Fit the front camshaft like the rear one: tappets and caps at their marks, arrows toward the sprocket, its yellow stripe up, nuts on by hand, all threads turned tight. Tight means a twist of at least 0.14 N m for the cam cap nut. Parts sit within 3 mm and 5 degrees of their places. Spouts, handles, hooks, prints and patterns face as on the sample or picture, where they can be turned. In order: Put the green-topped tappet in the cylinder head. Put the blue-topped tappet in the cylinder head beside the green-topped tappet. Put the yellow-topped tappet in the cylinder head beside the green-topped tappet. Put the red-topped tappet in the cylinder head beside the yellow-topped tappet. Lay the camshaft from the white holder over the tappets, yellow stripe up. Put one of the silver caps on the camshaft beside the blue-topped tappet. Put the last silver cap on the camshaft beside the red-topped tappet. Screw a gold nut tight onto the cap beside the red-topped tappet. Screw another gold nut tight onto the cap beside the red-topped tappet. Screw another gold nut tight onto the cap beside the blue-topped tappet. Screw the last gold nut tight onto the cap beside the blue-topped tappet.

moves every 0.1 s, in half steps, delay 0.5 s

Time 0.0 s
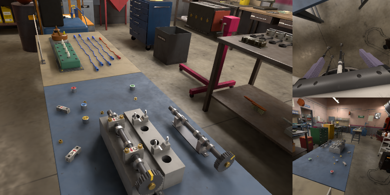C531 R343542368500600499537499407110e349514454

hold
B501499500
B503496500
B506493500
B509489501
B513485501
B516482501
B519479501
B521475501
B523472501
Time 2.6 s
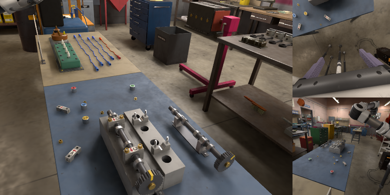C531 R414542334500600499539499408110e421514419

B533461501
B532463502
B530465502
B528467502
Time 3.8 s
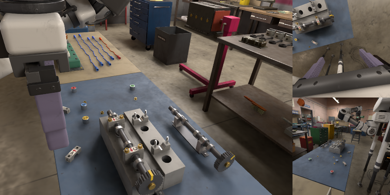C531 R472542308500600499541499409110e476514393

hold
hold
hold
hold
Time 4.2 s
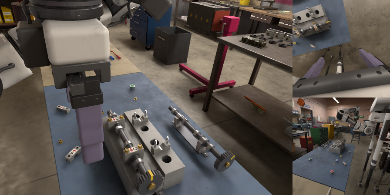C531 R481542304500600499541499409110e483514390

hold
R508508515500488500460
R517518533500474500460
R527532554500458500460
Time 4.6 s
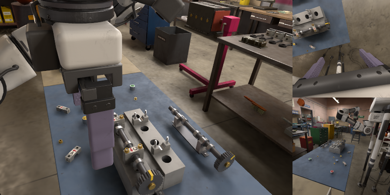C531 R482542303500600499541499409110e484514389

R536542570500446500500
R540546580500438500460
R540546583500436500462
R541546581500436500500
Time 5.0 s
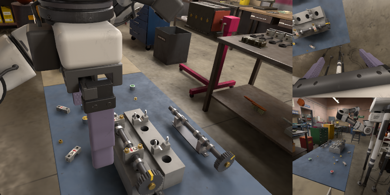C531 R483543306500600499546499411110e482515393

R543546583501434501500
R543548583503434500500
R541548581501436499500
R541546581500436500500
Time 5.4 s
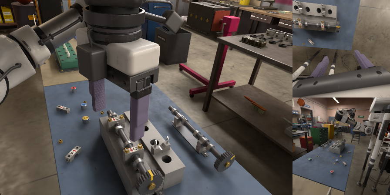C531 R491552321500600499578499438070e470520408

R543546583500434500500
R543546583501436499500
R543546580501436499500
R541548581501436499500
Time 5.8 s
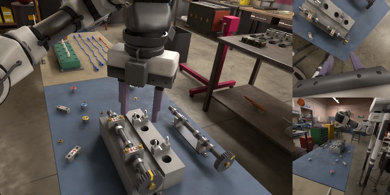C531 R500563339500600500598500483051e457524419

R543548583501436499500
R543546583501434499500
R543546580501436499500
R540546577501438499500
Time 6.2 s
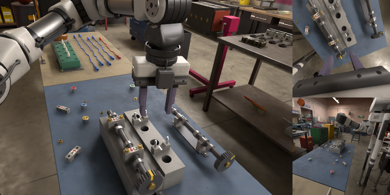C531 R510573357500600499595501531051e448528424

R539542573501442499500
R530530557500456500500
R518520535500472500500
R509510516501486499500
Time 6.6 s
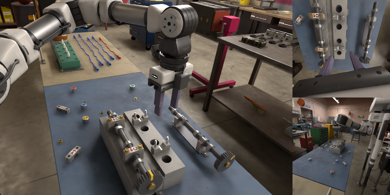C531 R519584375500600500568500573051e444531426

hold
hold
hold
R495488510500494500500
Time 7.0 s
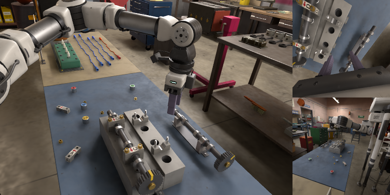C531 R526592389499600499536501593051e444533427

R489476524500486500500
R481462536500474500500
R476450546500466500500
R475446550500464500500
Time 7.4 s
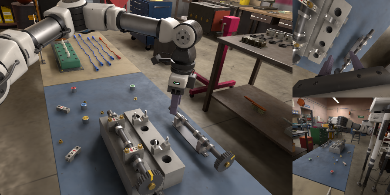C531 R527592390500600500533500595051e444533427

R476448548500466500500
R481460539500474500500
R487474525500482500500
R495488512
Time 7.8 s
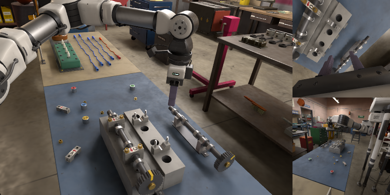C531 R523585397500600500515500599051e438529428

R498496504
hold
hold
R495512510500492500500
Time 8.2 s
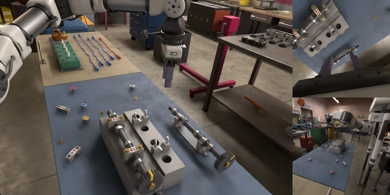C531 R519576406501600500495500600051e431524428

R489524521500484500500
R481540536500476500500
R478550547500468500500
R476554551500464500500
R476550548500466500500
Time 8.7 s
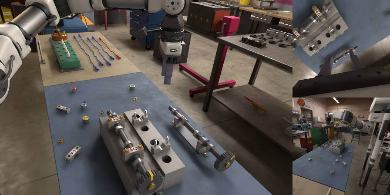C531 R519575406500600500494500600051e430524428

R480540537500474500500
R487526525500482500500
R495512512
R498504504
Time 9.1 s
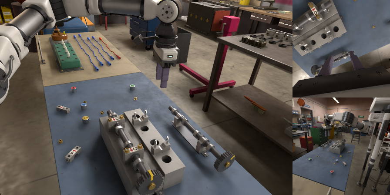C531 R515585415500600500473500596051e424528430

hold
R500500500500498500500
hold
hold
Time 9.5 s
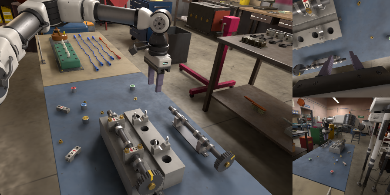C531 R512592422500600500457500590051e421531431

R495488510500508500500
R489476521500516500500
R481462536500526500500
R476450546500534500500
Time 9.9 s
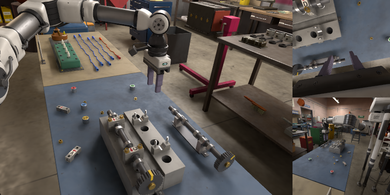C531 R511592422500600500456500590051e421531431

R475446553500536500500
R476448548500534500500
R481460539501526501500
R487474525501518501500
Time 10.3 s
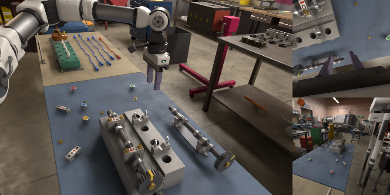C531 R510589425500600500464500593051e418529431

R495488512
R500496503500502500500
hold
hold
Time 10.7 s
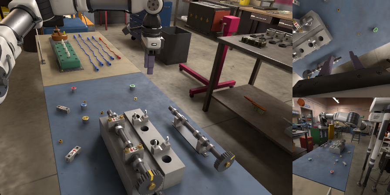C531 R505578436500600500488500599051e414526430

R495514515500494500500
R490530531500488500500
R485548552500480500500
R480560567500476500500
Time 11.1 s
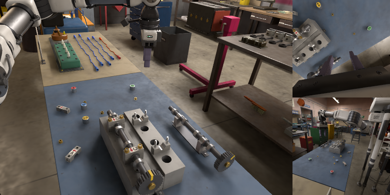C531 R504575438500600500494500600051e413526430

R476568575500472500500
R478572577500470500500
R478572577500470500500
R478570577501472499500
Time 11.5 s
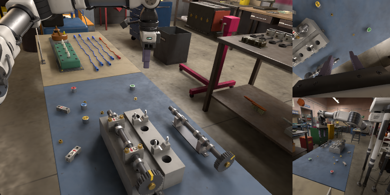C531 R502580443500600500488500599051e412529430

R476570578501472499500
R478570577501472499500
R479570575503472500500
R479564570501474501500
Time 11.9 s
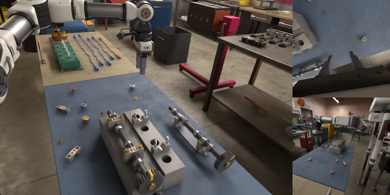C531 R498595459500600499467501594051e411537432

R485548554500480500500
R490532536501486499500
R496516517
hold
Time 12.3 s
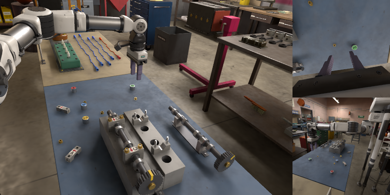C531 R493610476500600499448501585051e413546433

hold
R500498500
hold
hold
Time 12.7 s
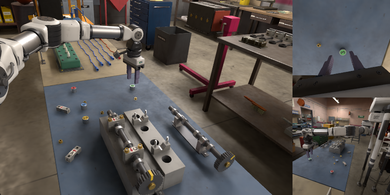C531 R489620487500600500436500577051e417550433

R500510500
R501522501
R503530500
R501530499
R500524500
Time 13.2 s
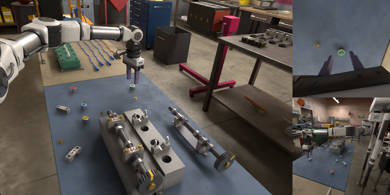C531 R490620487500600500437500577051e417550433

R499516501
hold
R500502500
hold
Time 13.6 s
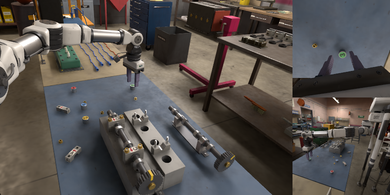C531 R490625487500600500437500577051e418553433

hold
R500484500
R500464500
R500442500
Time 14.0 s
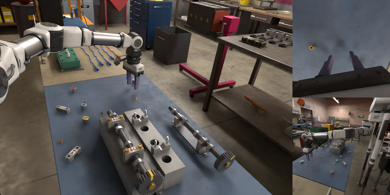C531 R490627487500600500437500577051e418554433

R500428500
R500422500
R500420500e500468500
R500422500
R500426500
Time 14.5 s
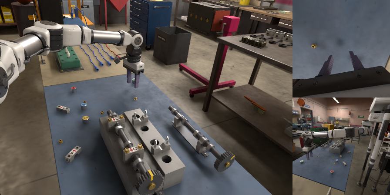C531 R490622487500600500437500577051e417550433

R500442500
R500462500
R500480500
hold
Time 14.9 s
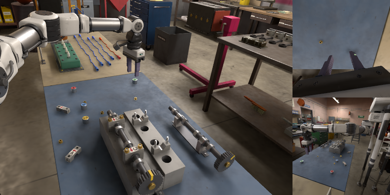C531 R490605487500600500437500577051e416543433

hold
hold
B501499505
B503496518
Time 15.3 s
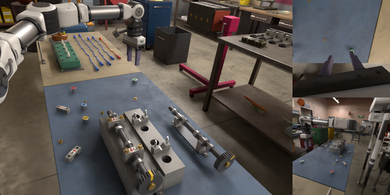C531 R490594487500600500437500577051e417538432

B505492536
B508490549
R500500500 B509489554
B508489550
B506491538
